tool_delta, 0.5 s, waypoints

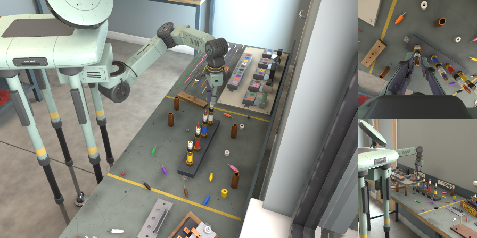R 146 832 1130, 0 100 1, 16 1 -99, 18. Base. Camera 1854, 0 64 77, 100 0 0

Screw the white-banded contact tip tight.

R501499499500500364500 B500500500
